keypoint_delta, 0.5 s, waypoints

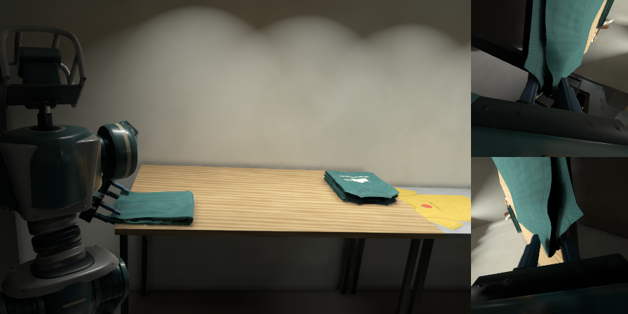R -446 675 1617, 89 46 9, -45 89 -4, 35. L -419 674 1388, 89 45 10, 45 -89 5, 34. Base. Camera 695, 2 28 96, 100 -7 0

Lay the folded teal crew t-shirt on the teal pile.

R495501499489521500510480502 L495501500490521498511478500
